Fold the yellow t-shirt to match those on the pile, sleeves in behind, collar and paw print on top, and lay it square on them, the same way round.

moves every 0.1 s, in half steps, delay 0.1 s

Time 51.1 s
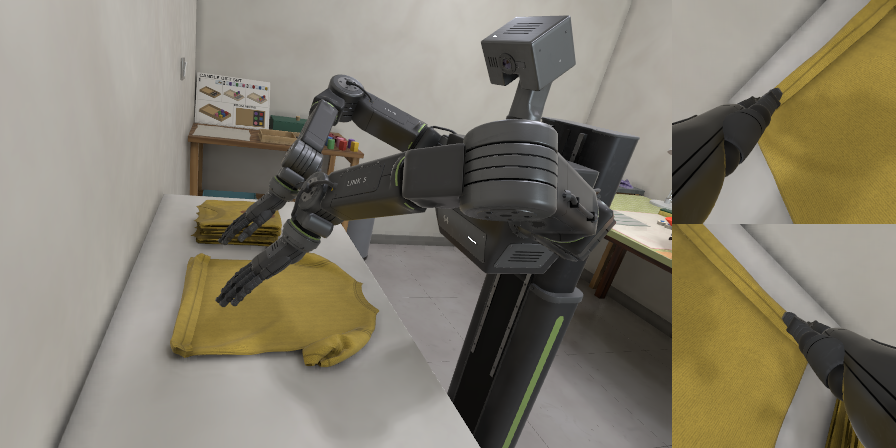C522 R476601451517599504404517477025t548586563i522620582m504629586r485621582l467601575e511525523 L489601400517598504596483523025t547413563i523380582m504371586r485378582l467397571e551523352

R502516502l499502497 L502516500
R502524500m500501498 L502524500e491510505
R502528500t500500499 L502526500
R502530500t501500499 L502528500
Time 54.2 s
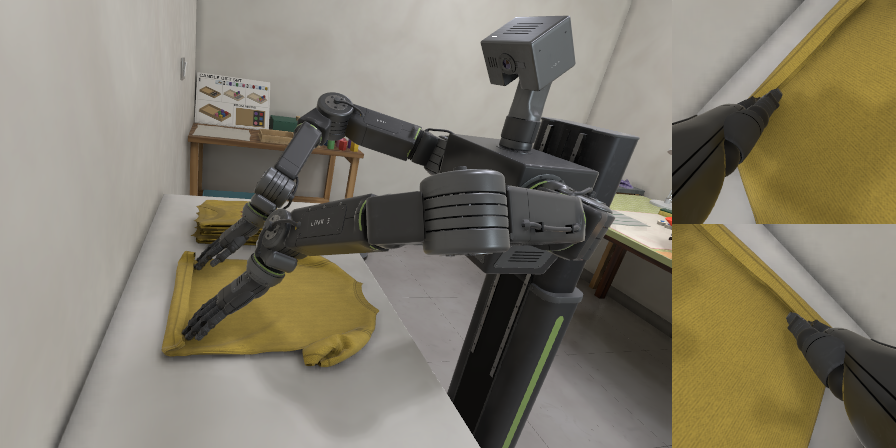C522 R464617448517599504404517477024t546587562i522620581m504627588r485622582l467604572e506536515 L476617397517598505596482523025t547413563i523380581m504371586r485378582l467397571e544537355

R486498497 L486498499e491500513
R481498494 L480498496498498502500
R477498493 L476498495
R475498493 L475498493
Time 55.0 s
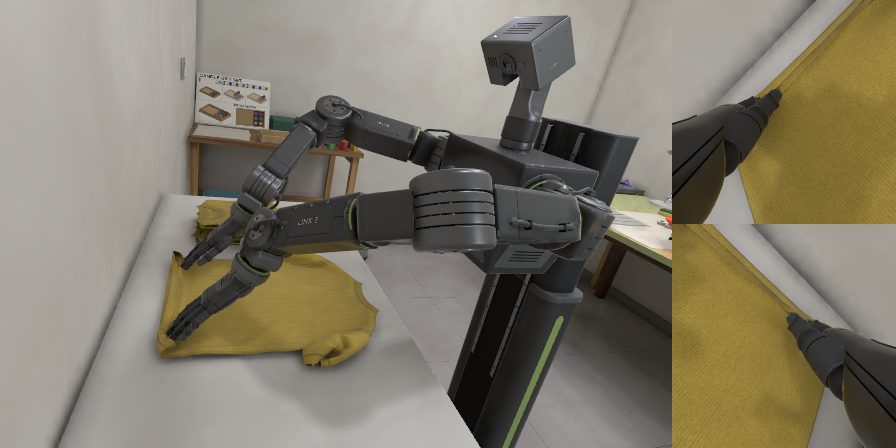C522 R456617447517598504404517477025t546587562i522620581m504629586r485622582l467604572e505538511 L469617395517599504596483524025t547413563i523380581m504371586r485378582l467397571e541538359

R467494492m500501498 L469494493
R467494492 L467494490
R465496492 L465494492
R463496490m500501498 L463496492
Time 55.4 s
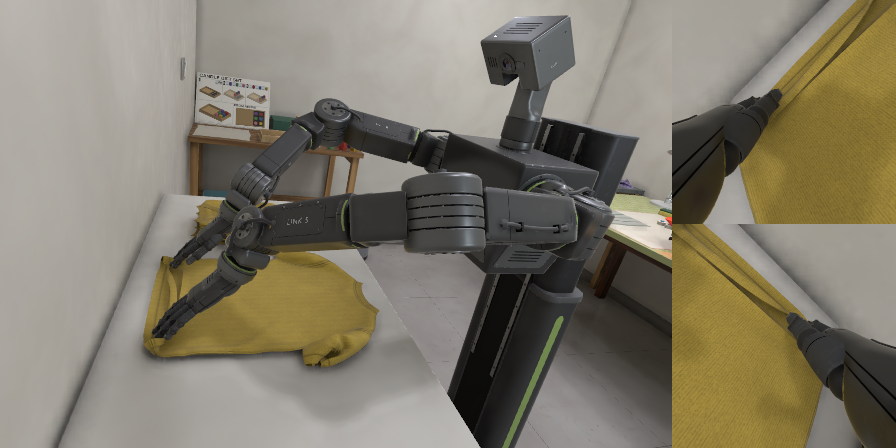C522 R451616445517598504404518477025t546587562i522620581m504628587r485622582l467604572e504540508 L463616394517599504596483524025t547413563i523380581m504371586r485378582l467397571e539540361

R461496490m500501498 L461498492
R465496490 L463498490
R469498493 L469496493
R476496495 L479494494
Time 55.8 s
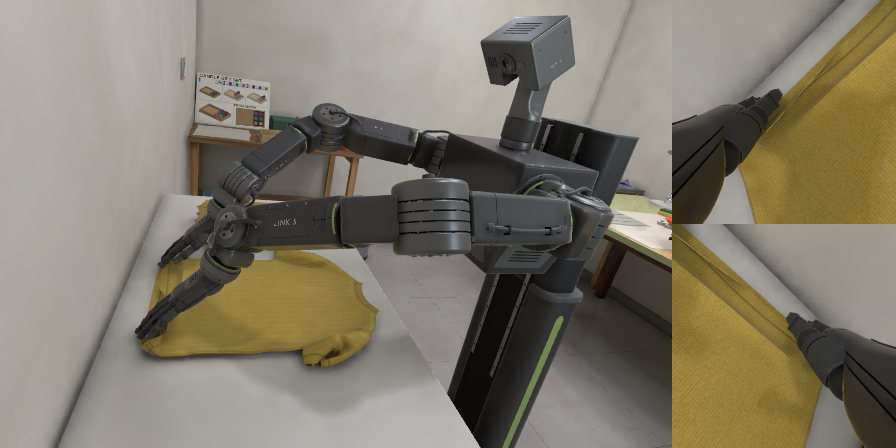C522 R445616444517598504404518477024t546587562i522620581m504627589r485622582l467604572e504542504 L457616393517599504596483524025t547413563i523380581m504371586r485378582l467397571e537543365

R486492497500500500500 L486492497
R494484497 L492484497e495496512
R496476500 L496476498
R498468500 L500470500
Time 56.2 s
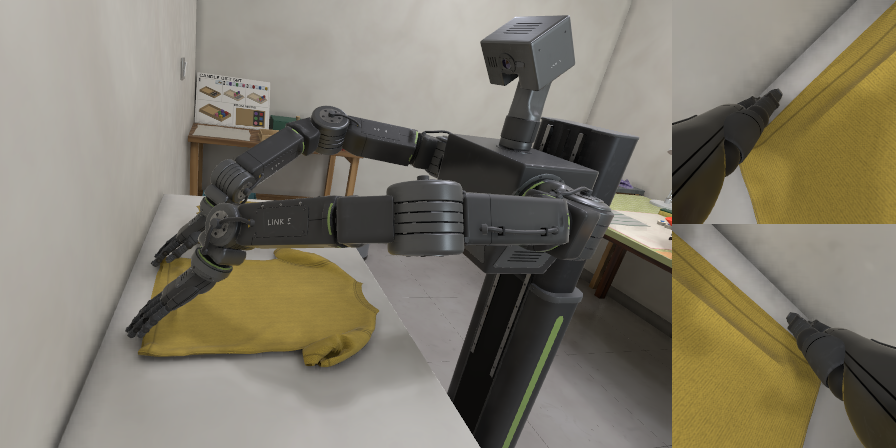C522 R443614443517598504404518477024t546587562i522620581m504627589r485622582l467604572e504543503 L455614392516599504596483524025t547413563i523380581m504371586r485378582l467397571e536543366

R500468500 L502468500
R502474500 L502474500
hold
hold
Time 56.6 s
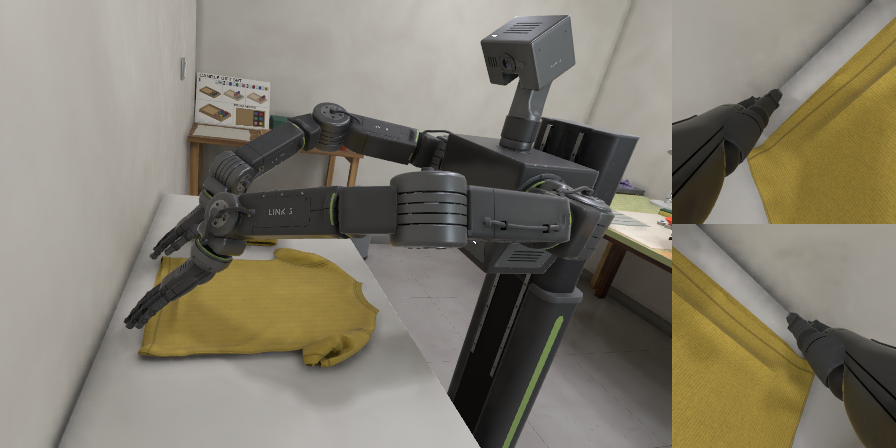C522 R442610443517598504404518477024t546587562i522620581m504627589r485622582l467604572e504541503 L455610392516599504596483524025t547413563i523380581m504371586r485378582l467397571e537541366

hold
hold
R519478508e503478510 L523482496
R535458514 L541466490
R550440521 L560452486
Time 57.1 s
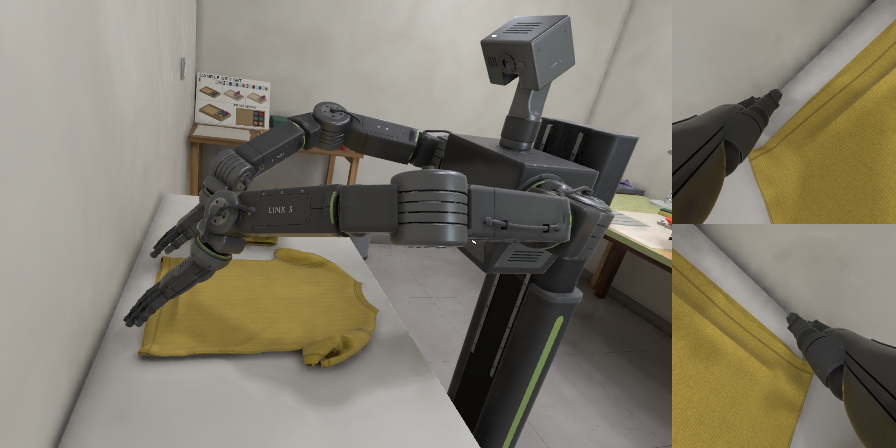C522 R443609443517598504404518477024t546587562i522620581m504627589r485622582l467604572e504538505 L456609392516599504596483524025t547413563i523380581m504371586r485378582l467397571e538539364

R562434527 L570446483
R565438533 L577450480500502498500e548452445
R566446537 L581456478e552456445
R570462544 L587466477e556462444
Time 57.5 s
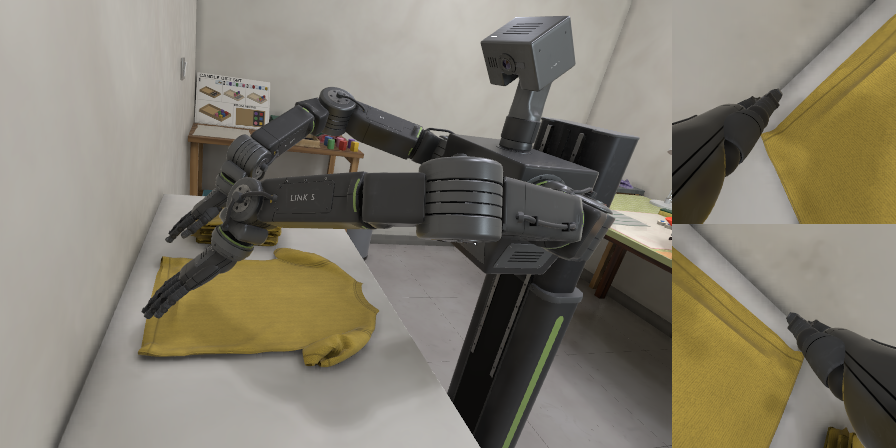C522 R452600447517599504404517477024t546587562i522620581m504627588r485622582l467604572e507529514 L466602389516599504596484523025t547413563i523380581m504371586r485378582l467397571e545531355

R571476548 L591474475502502496500e560472442
R575486552500498498500 L595482474502504496500e562480442
R576492558500496498500 L597486472502506496500
R576494562500494496500 L600488470500508496500
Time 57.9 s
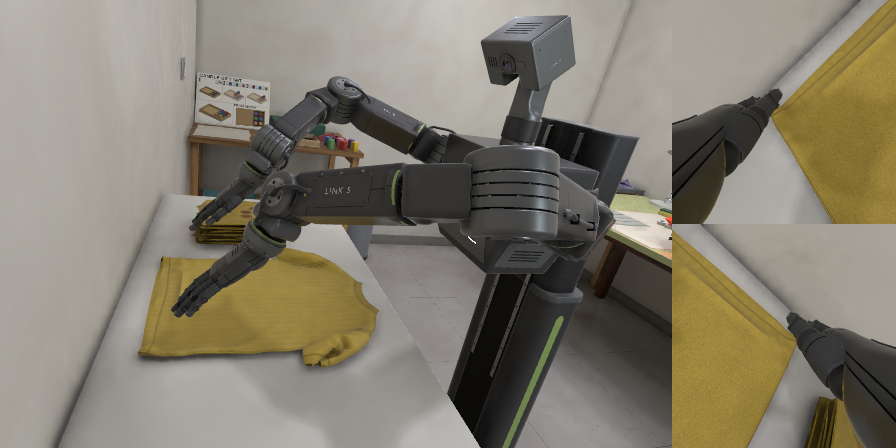C522 R462596454516599504404517476024t546587562i522620581m504627588r485622582l467604572e511525525 L479598385517598504596483522025t547413563i523380581m504371586r485378582l467397571e555527346

R577496568500492496500 L600488468500508496500
R577496572502490496500 L602490467501510494500
R576498576502488496500 L602490467501512494500
R576498580503486494500e548522594 L602492467501514494500
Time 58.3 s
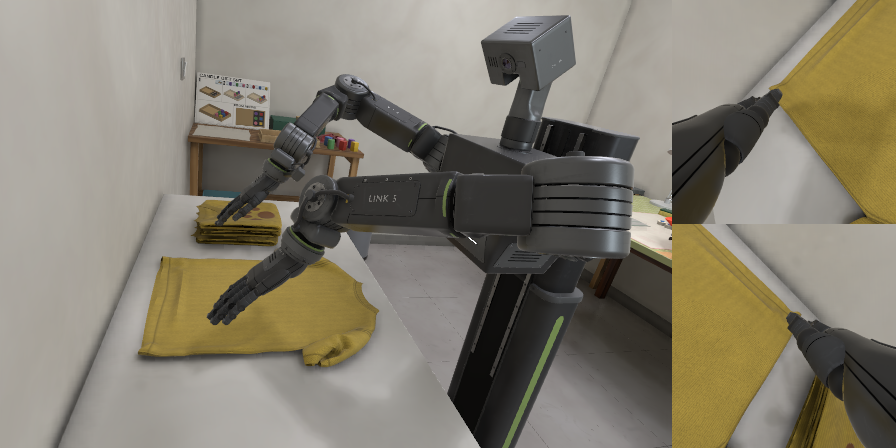C522 R474595465517598505406518473024t547587562i522620581m504627588r485622582l467604572e517524538 L494596380518598504597481518025t547413563i523380581m504371586r485378582l467397571e568527336

R574498584503484494500e554534596 L602494467501514494500e592530447
R571498586503484492500 L600494464501516494500
R567498588503482492500 L598496464501516492500
R565498587503482492500 L594496464499518492500
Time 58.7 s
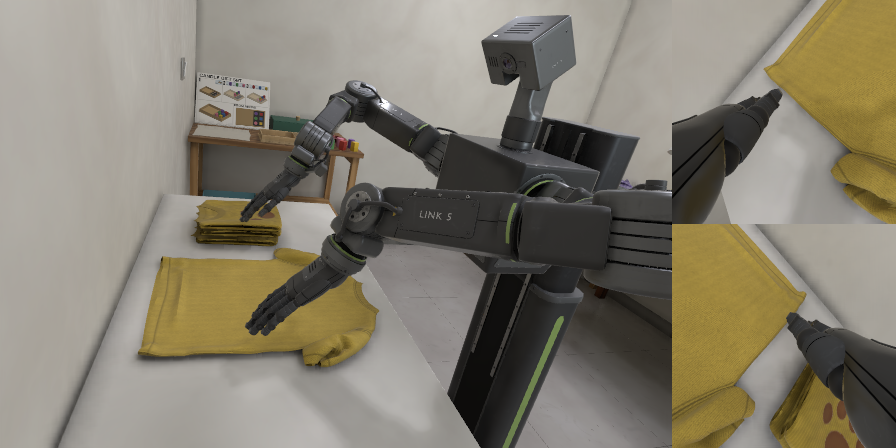C522 R484595477519598507408521465024t547587562i522620581m504627588r485622582l467604572e526529553 L509595375521598503597479510025t547413563i523380581m504371586r485378582l467397571e583531329

R563500587503482494500e578554585 L592498467499518492500
R559500585503482494500 L588498469499518494500
R554500580503484494500 L580500470501516494500
R538500558503488494500 L557500478
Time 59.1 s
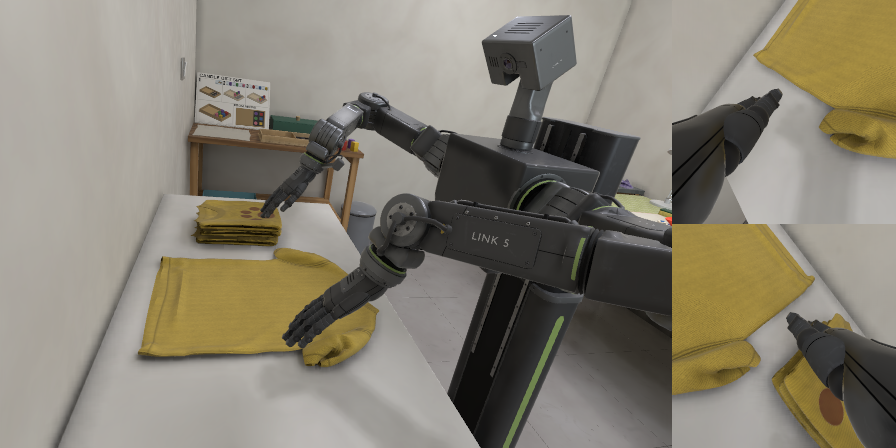C522 R494595490521597510413524457024t547587562i522620581m504627588r485622582l467604572e538537566 L523595370524597500597476501025t547413563i523380581m504371586r485378582l467397571e597537324

R522500535 L534500485500506496500
hold
hold
hold
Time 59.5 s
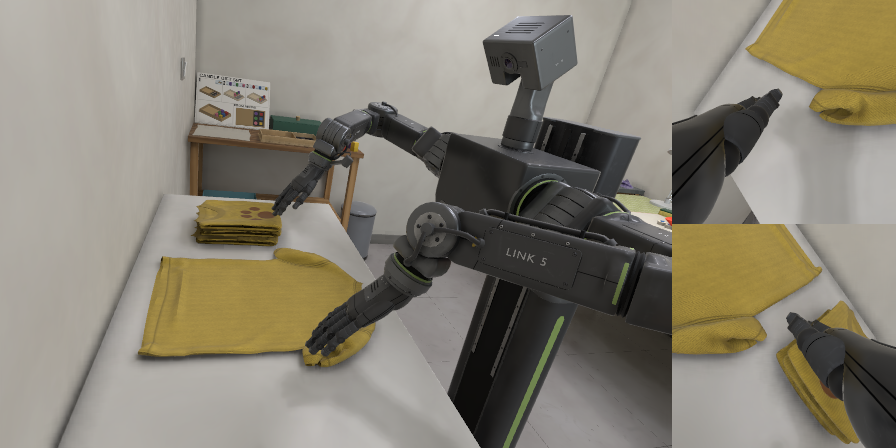C522 R497595496523597512415526454024t547587562i522620581m504627588r485622582l467604572e543540569 L529595368526597500597474498025t547413563i523380581m504371586r485378582l467397571e602540324

hold
hold
hold
R508500501502490500500 L506500503500514500500
R516500500502482500500 L510500503498528498500
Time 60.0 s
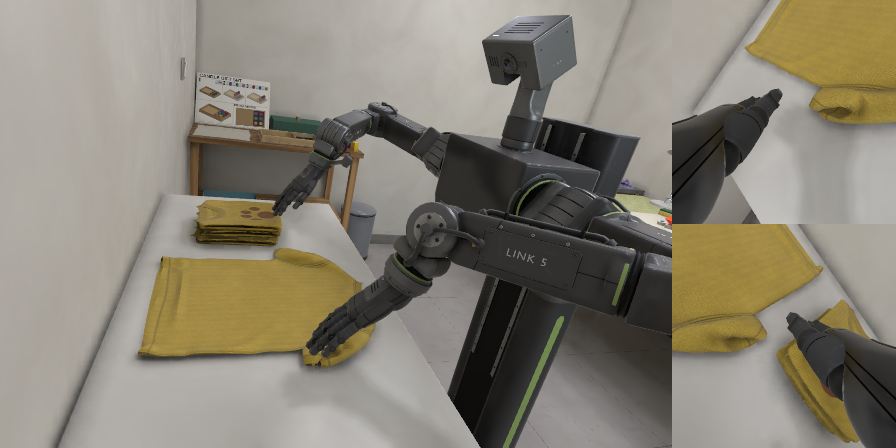C522 R498595496523597512415526454024t547587562i522620581m504627588r485622582l467604572e543540569 L529595368526597499597474497025t547413563i523380581m504371586r485378582l467397571e602540324

R522500498502474498500 L515502506498542498500
R526502497502470498500 L517504506498548496500
R526504497502470496500 L517508506498550496500
R526506497502470496500m500502497 L517512506500548496500
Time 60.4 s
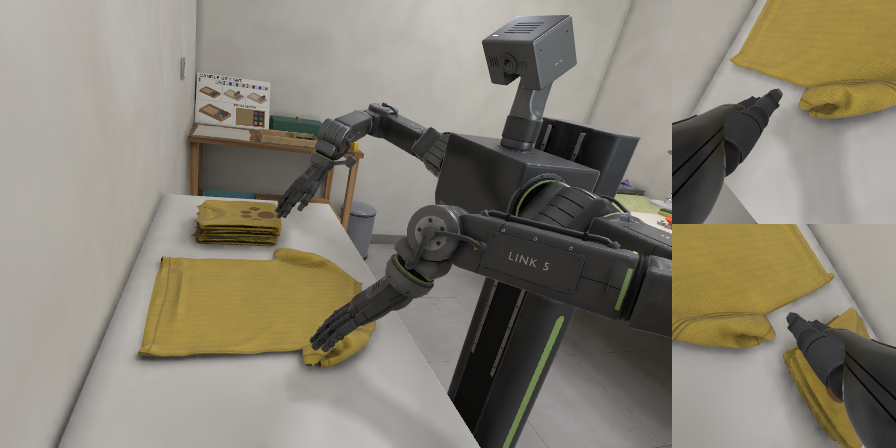C522 R500595496522596516422527444024t547587562i522620581m504628588r485622582l467604572e544541569 L531595368527596493594472478025t547413563i523380581m504371586r485378582l467397571e603541323

R524508497502470496500 L517514508500546496500
R524510497502472498500 L515518508498544498500
R523512496502476498500 L515520508498540498500
R520516498502478498500m500502497 L513524507498536498500
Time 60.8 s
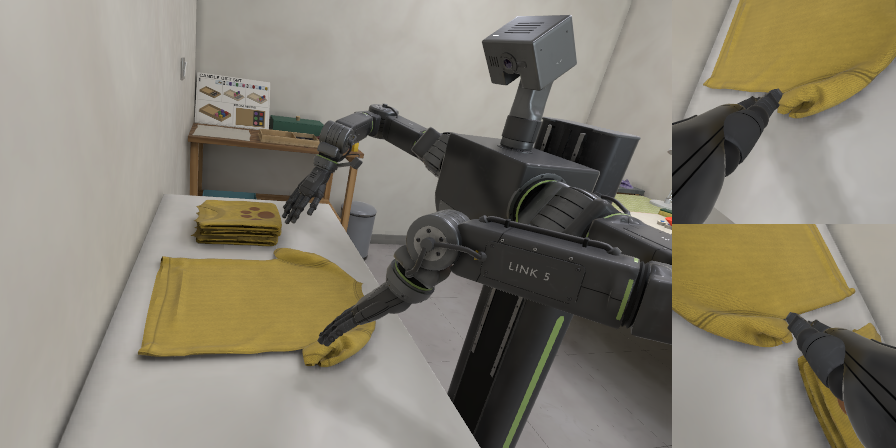C522 R504596496520596521432529433024t547587562i522620581m504627588r485622582l467604572e544541570 L533598369526596486585471456025t547413563i523380581m504371586r485378582l467397571e603542323

R516518498502482498500 L511524507500528498500
R514520497500486498500 L509526507500522498500
R510520497500490498500 L507528507500516498500
R508524497500494500500 L505528507
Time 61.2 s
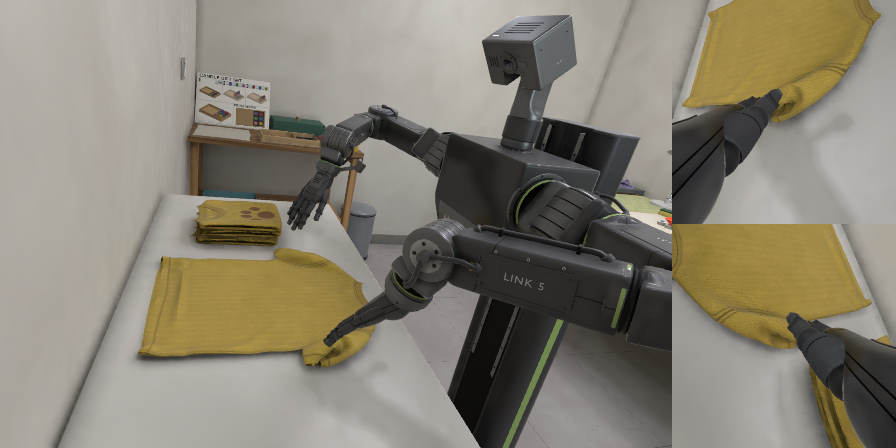C522 R506599495519595524439531427024t547587562i522620581m504627588r485622582l467604572e544542570 L534602370525595482577469443025t547413563i523380581m504371586r485378582l467397571e602542323

R506532497500496500500 L503532506500506500500
R504542498 L503534506
R502550498 L501538506e490516499
R502554498 L503538506
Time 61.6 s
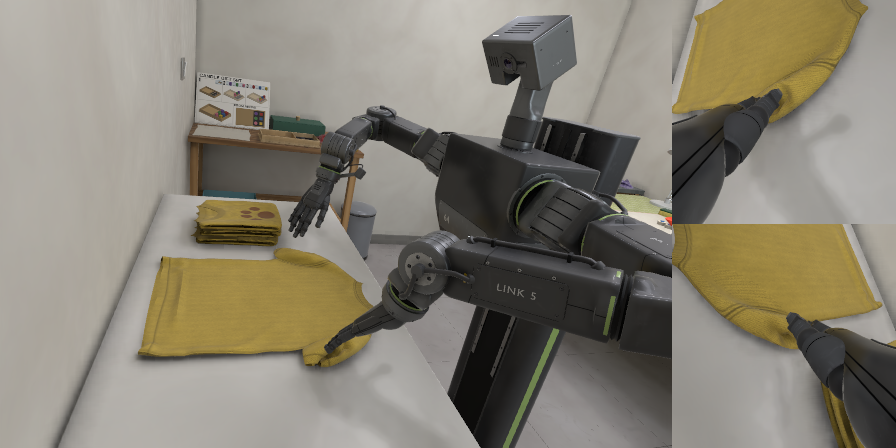C522 R507604495519595524441531425024t547587562i522620581m504627588r485622582l467604572e543543569 L535607371524595481574469441025t547413563i523380581m504371586r485378582l467397571e601543323

R502542498 L502530504
hold
hold
hold
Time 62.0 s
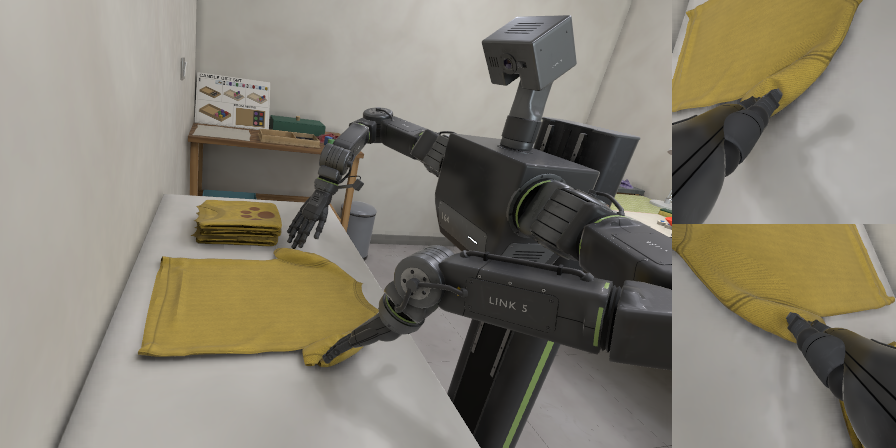C522 R507611495519595524441531425024t547587562i522620581m504627588r485622582l467604572e541544568 L535611371524595481574469441025t547413563i523380581m504371586r485378582l467397571e600545323

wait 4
L500498502
hold
hold
hold
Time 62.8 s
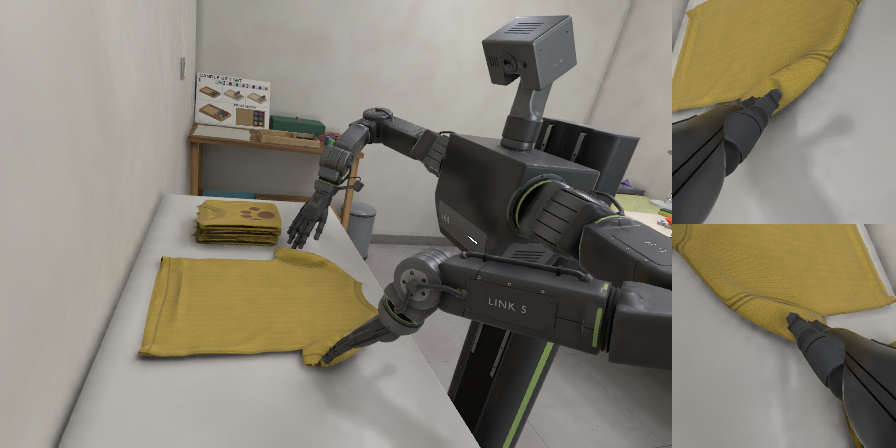C522 R507611495519595524441531425024t547587562i522620581m504627588r485622582l467604572e541544568 L534611371524595481574469441025t547413563i523380581m504371586r485378582l467397571e599545323

L502500500
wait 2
R502504500 L502504500
R500510498 L502510500
R500514498 L502514500
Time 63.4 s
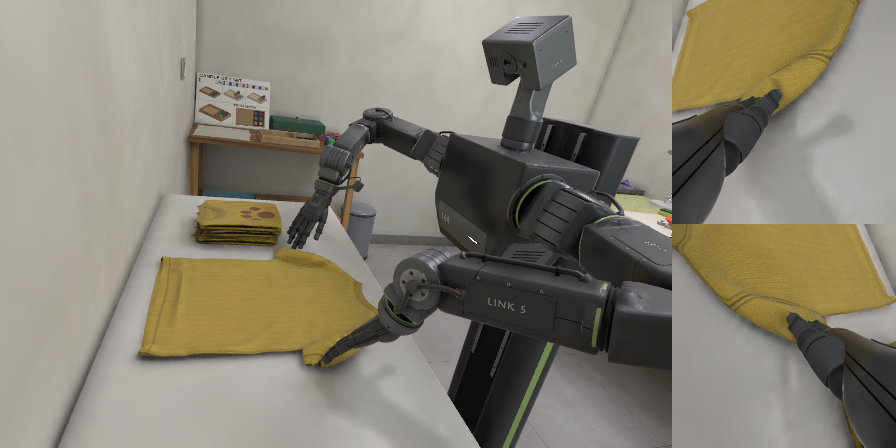C522 R507611495519595524441531425024t547587562i522620581m504627588r485622582l467604572e541544568 L534612371524595481574469441025t547413563i523380581m504371586r485378582l467397571e599545323

R500516498 L502516500
R502514500 L504514500
R502512504 L506512499
R503510508 L509508495
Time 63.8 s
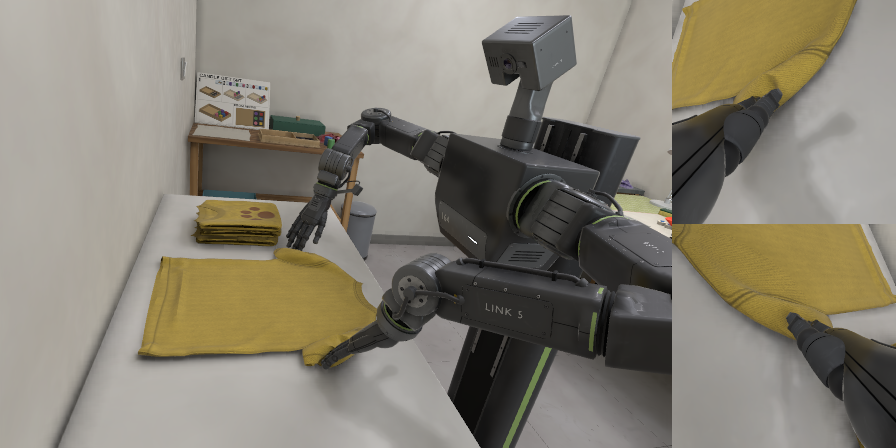C522 R507614494519595524441531425024t547587562i522620581m504627588r485622582l467604572e540545568 L535614371524595481574469441025t547413563i523380581m504371586r485378582l467397571e599546323

R505506513 L511506491
R508504517 L513502489
R508500519 L515502490
R508500519 L515500490
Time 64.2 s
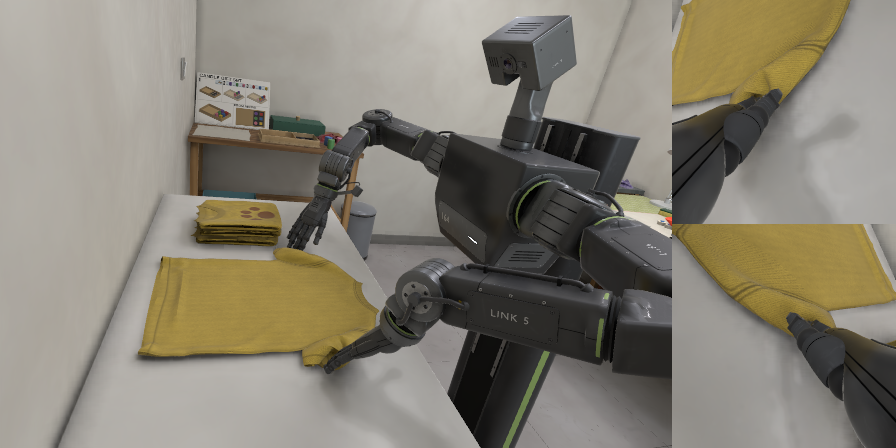C522 R507615496519595524441530425024t547587562i522620581m504628588r485622582l467604572e543546569 L536615370524595481574469441025t547413563i523380581m504371586r485378582l467397571e601547323

R508500521m500502497 L515500488
R508500521 L515500488
R508498521m499503496 L515498488
R508498519 L517498488
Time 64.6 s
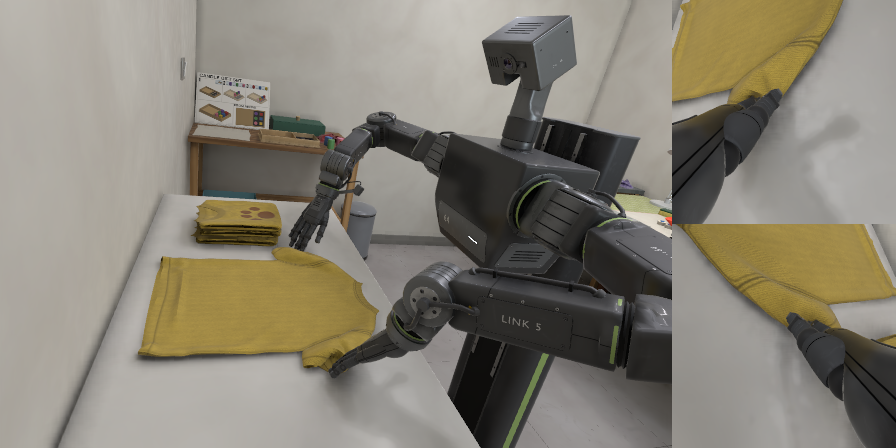C522 R508615500519595524441530425024t547587562i522620581m504628587r485622582l467604572e546547571 L538615368524595481574470441025t547413563i523380581m504371585r485378582l467397571e605548323

R510498519m499503495 L517498490
R510500519m500501498 L517500490
R510500519 L517500490
R510500517 L517500492
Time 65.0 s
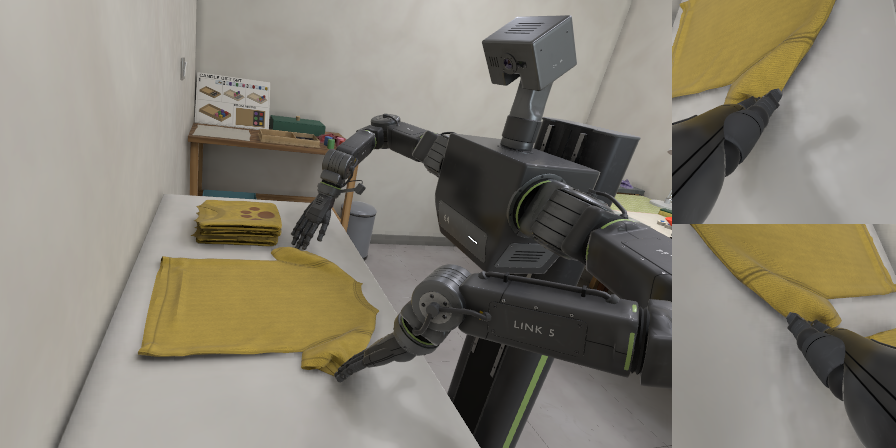C522 R510615502519595524441530425024t547587562i522620581m503627588r485622582l467604572e550549573 L541615366524595481574469441025t547413563i523380581m504371585r485378582l467397571e609549323

R510498517 L517500492
R510498517 L517500492
R510498515m500502497 L515498492
R508500515 L515498492
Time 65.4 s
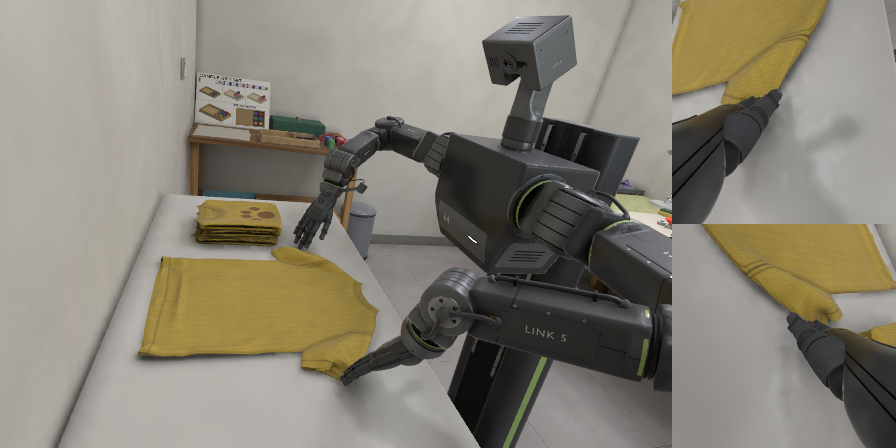C522 R511615505519595524441531425024t547587562i522620581m503627588r485622582l467604572e554550575 L543615365524595481574469441025t547413563i523380581m504371585r485378582l467397571e612550323

R509500513 L515498494
L511500495
hold
R504498502
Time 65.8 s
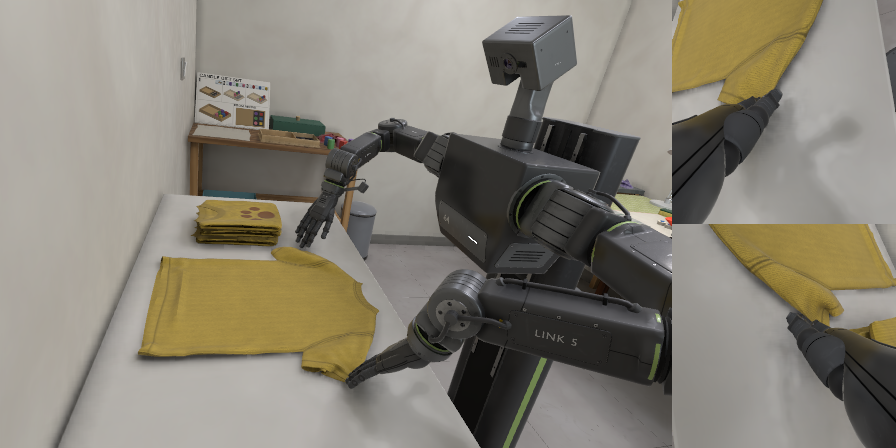C522 R512615506519595524441530425024t547587562i522620581m503627589r485622582l467604572e556551575 L545615364524595481574469441025t547413563i523380581m504371585r485378582l467397571e614550324

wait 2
R498492496
R495484491
R492478485
R488478481500502498500
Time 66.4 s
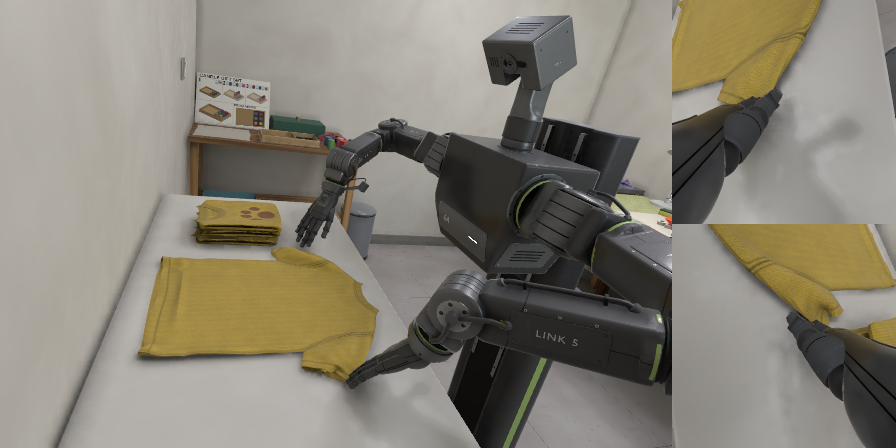C522 R511614506519595524441531425024t547587562i522620581m503627589r485622582l467604572e555550575 L545615364524595481574469441025t547413563i523380581m504371585r485378582l467397571e614550324

R486484476
R485490474 Lm499501501
R485496470500500500500
R483502470
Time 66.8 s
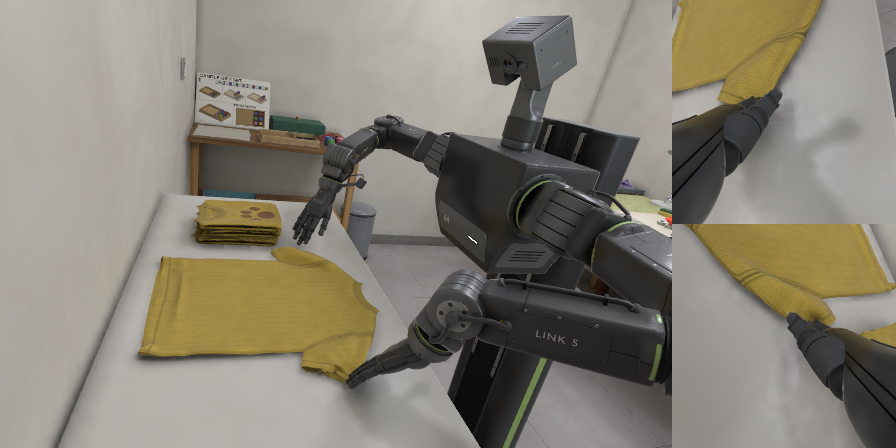C522 R509611502520595524441531426024t547587562i522620581m503627589r485622582l467604572e549548573 L545615364524595481574469441025t547413563i523380581m504371585r485378582l467397571e614550324

R487506474 Lm500501501
R492510483
R497518492
R500522496
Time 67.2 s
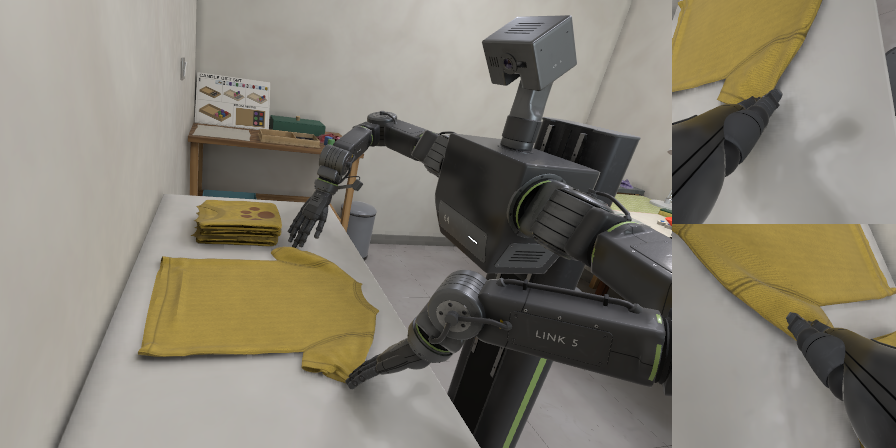C522 R507612499520595524441531426024t547587562i522620581m503627589r485622582l467604572e545546570 L545615364524595481574469441025t547413563i523380581m503371585r485378582l467397571e614550324

R502520498
hold
R502504500
Rm500503497 Lm500501501
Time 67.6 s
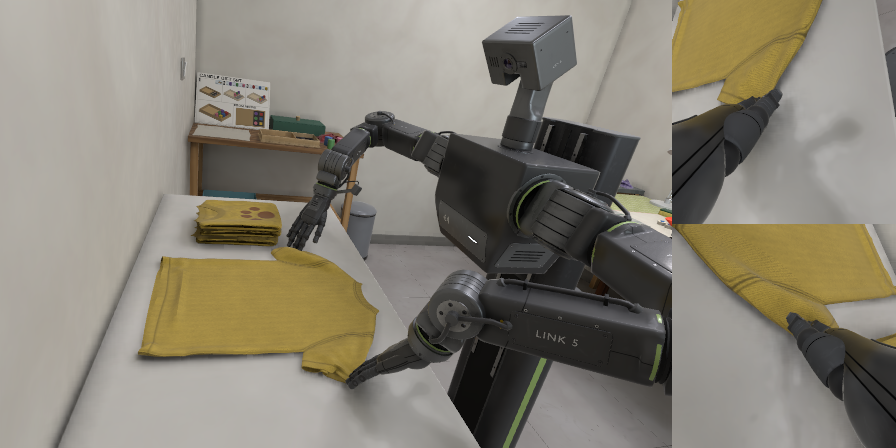C522 R507615498519595524441531426024t547587562i522620581m503627588r485622582l467604572e544547570 L545615364524595481574469441025t547413563i523380581m503371585r485378582l467397571e614550324

Rm501503496
hold
Rm501501497
Rm500499499
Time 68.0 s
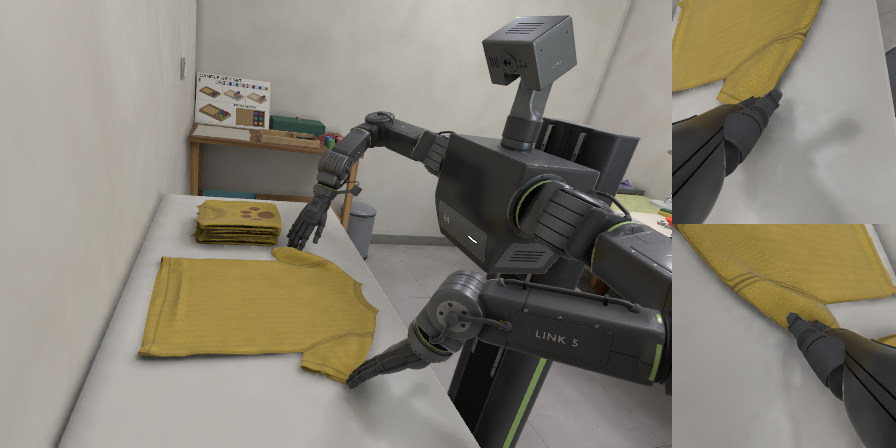C522 R507615498520595524441531426026t547587562i522620581m504630584r485622582l467604572e544547570 L545615364524595481574469441025t547413563i523380581m503371586r485378582l467397571e614550324

R504500502m500499501
R505500509m500499502
R507500513m500498503
R508498517m500499502
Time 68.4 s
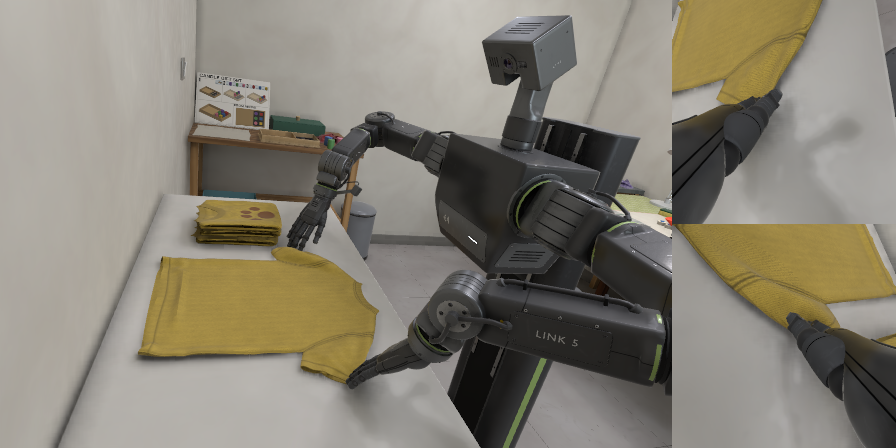C522 R507615499520595524441531426025t547587562i522620581m504630584r485622582l467604572e545547571 L545615364524595481574469441025t547413563i523380581m504371586r485378582l467397571e614550324

R510498519
R510500519
R512500521
R512500521m499499501
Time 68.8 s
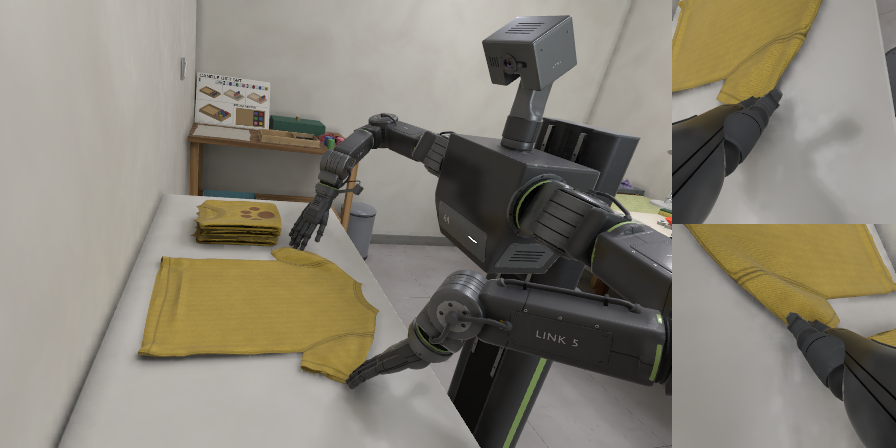C522 R508615501519595524441531426025t547587562i522620581m504629585r485622582l467604572e549548572 L545615364524595481574469441025t547413563i523380581m504371586r485378582l467397571e614550324

R514500522
R514500520 Lm501500501
R514500518m500499502
R512498517
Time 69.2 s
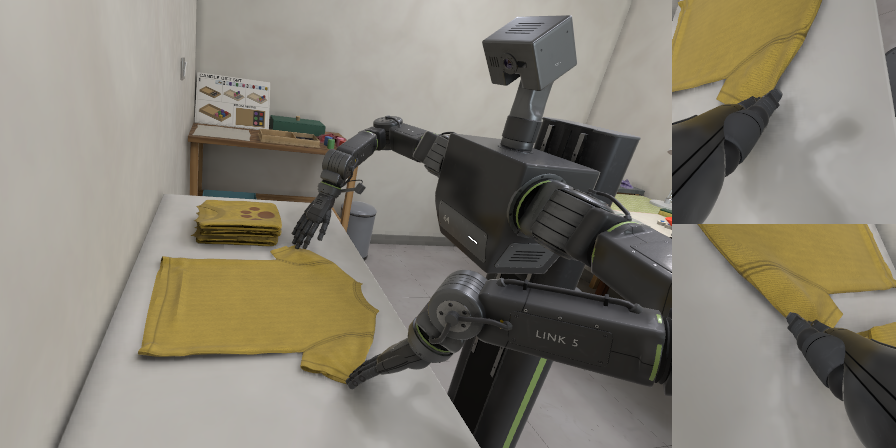C522 R510615505519595524441531426025t547587562i522620581m503630585r485622582l467604572e553550574 L545615364524595481574469441025t547413563i523380581m504371585r485378582l467397571e614550324

R511498513m500498502 Lm500501501
hold
R504500504
hold
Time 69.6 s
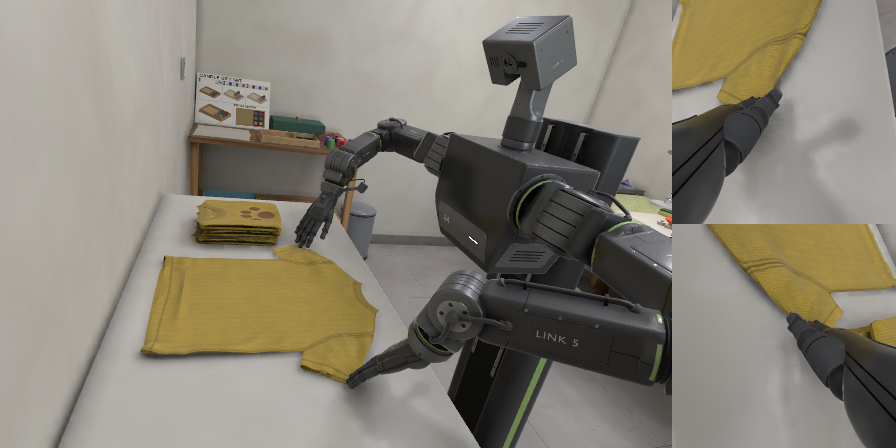C522 R511615506519595524441531426025t547587562i522620581m504629586r485622582l467604572e555551575 L545615364524595481575470441025t547413563i523380581m504371586r485378582l467397571e614550324

hold
hold
Lm499501500
R502500502
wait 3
R500482500502502500500 L500480500m500500501
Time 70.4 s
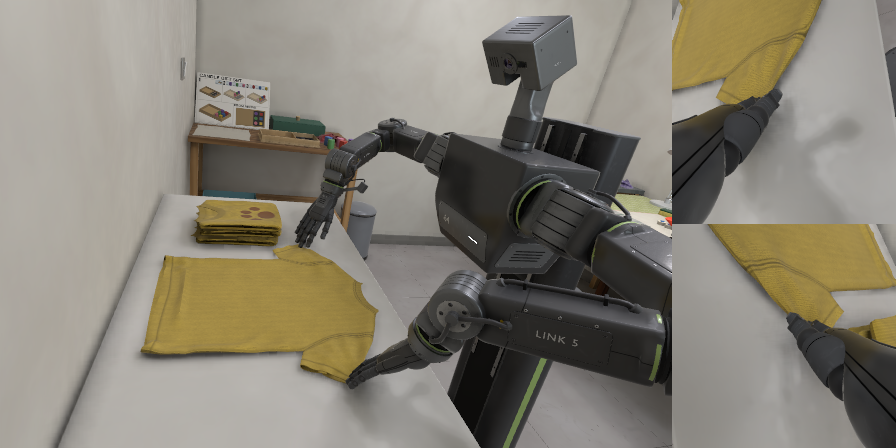C522 R511615507519595524441531426025t547587562i522620581m504629585r485622582l467604572e556551575 L545615364524595481574469441025t547413563i523380581m503371585r485378582l467397571e614550324

R498464498502504500500 L498462502498498500500
R495450493500508500500 L492448503
R491446489498512502500m500500499 L487444507500498500500
R484446480496516504500m500501499 L477446512504500504500
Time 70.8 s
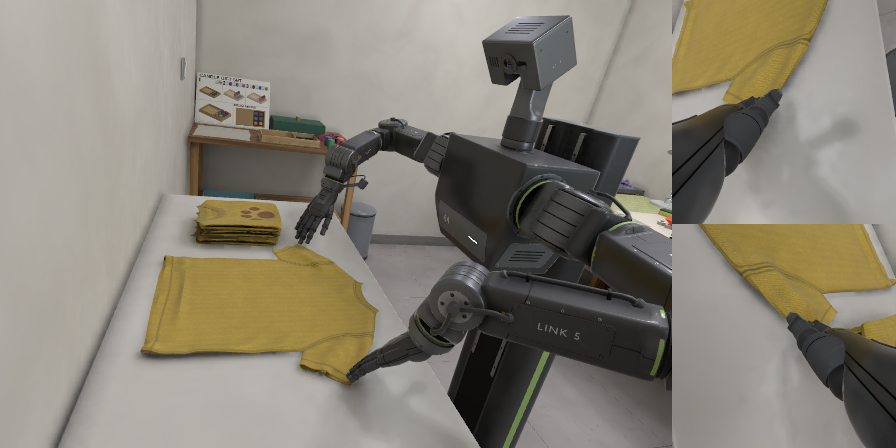C522 R511610506520595524439531427024t547587562i522620581m503628587r485622582l467604572e556550575 L544610364524595480575469441025t547413563i523380581m503371586r485378582l467397571e614549323

R479450474493520507500 L468448519507500507500
R474454465491524511500 L459454526511500511500
R470460461486526515500 L452460533512500515500
R468466456484528516500 L448468537514500518500
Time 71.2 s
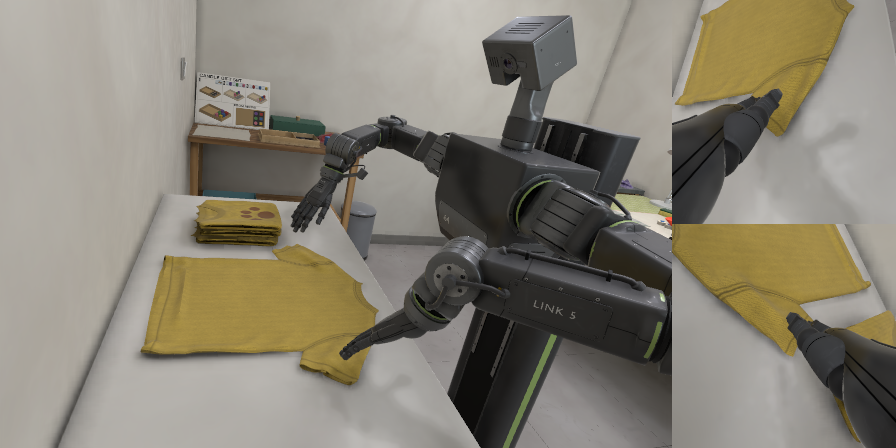C522 R507603502519596519430526433025t547587562i522620581m503629585r485622582l467604572e552548574 L539602367521597484576474440025t547413563i523380581m503371586r485378582l467397571e610547323

R468474456484528516500 L448474539514500518500
R477482467489520513500 L461484530511500513500
R486490480
hold
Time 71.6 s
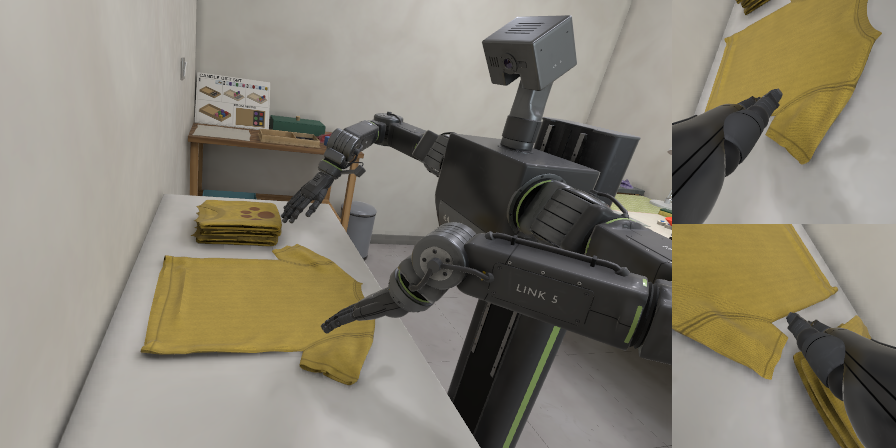C522 R502599496513599510420516442025t546587562i522620581m503629585r485622582l467604572e549546572 L531599373513599490578484439025t547413563i523380581m503371586r485378582l467397571e605545323

R500498498
hold
L502498500
hold
Lt509506503i499504504m500502501
Lt519527517i497513513m500508508r501505505l500501501
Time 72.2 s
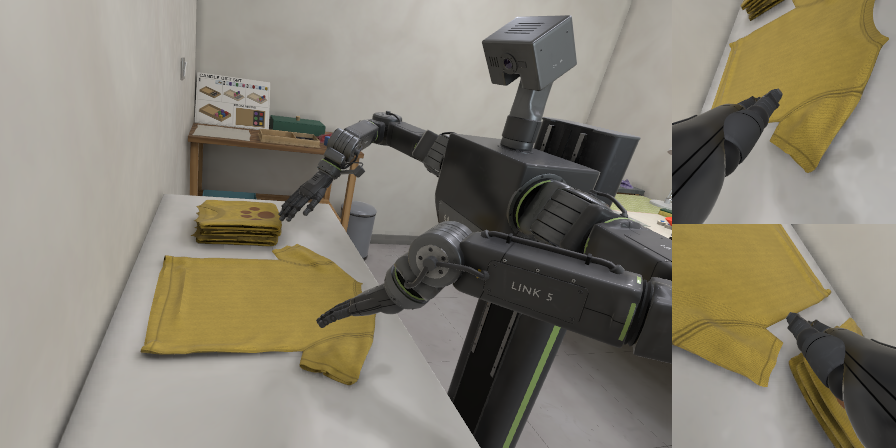C522 R502599495512599509420515442025t547587562i522620581m503629585r485622582l467604572e549546572 L530599373512599491578485439025t547413563i523380581m503371586r485378582l467397571e605545323

Lt512553532i496521518m500521515r502513511l502503504
Lt484573538i496526518m500531516r503519514l506508509
Lt451574526m500530511r503526515l509513512
Lt457548511i499512505r502519510l507510509
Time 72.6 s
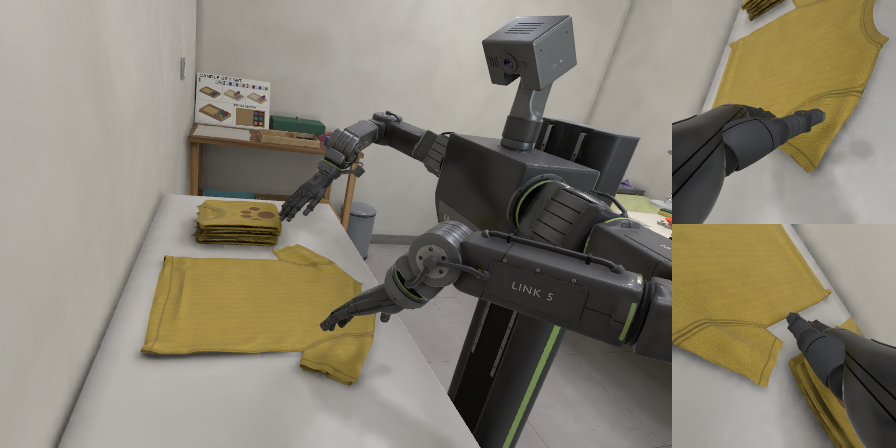C522 R502599495512599509420515442025t547587562i522620581m503629585r485622582l467604572e549546572 L530599373512599491578485439059t554472599i518403601m503398603r488394594l471401577e605545323

Lt470527499
Lr501504502l501504503
Lt494505498
hold
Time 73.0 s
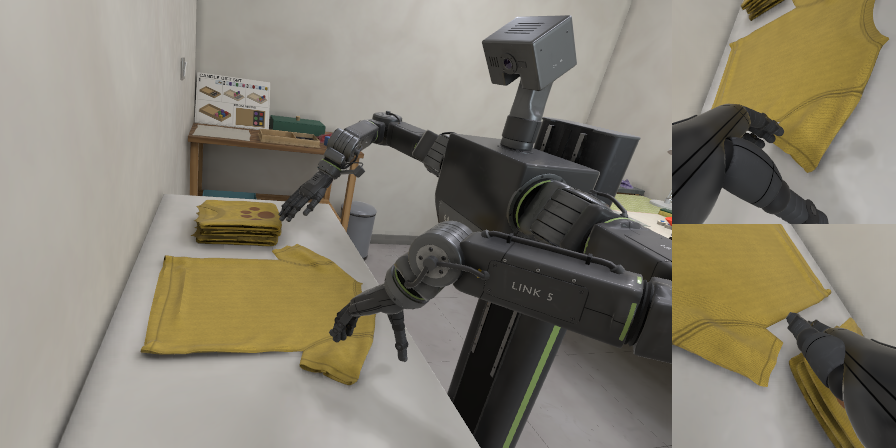C522 R502599495512599509420515442025t546587562i522620581m503629585r485622582l467604572e549546572 L530599373512599491578485439081t515510603i518411604m503410605r489409602l476412586e605545323

Rl499501498
Rt506496502i500498503m500499501
Rt518477515i498490511m500491508r500497503l500501499
Rt515452530i497482516m500480515r502488511l502498503
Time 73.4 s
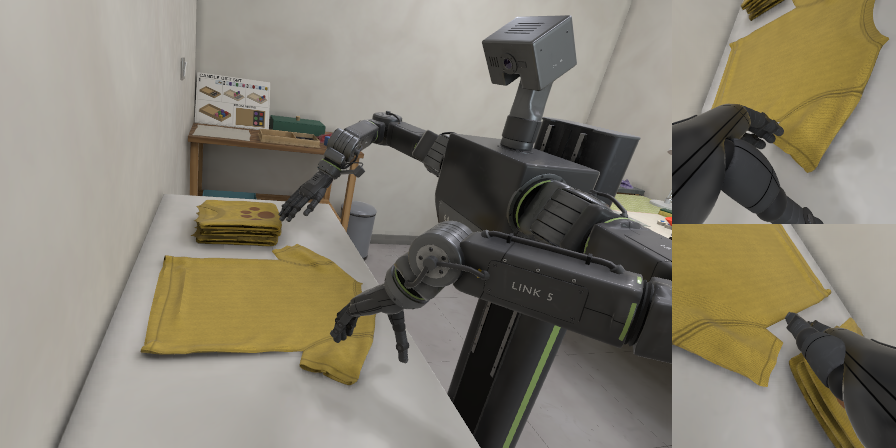C522 R502599495512599509420515442028t553582565i522618585m503627588r485621583l466603572e549546572 L530599373512599491578485439081t513510603i518411604m503410605r490409603l476412586e605545323

Rt491431539i496476518m500469517r503479516l505494506
Rt452423528m500472511r504475515l508488512
Rt455447514i498485507m500480505l508487511
Rt467472502r501488505
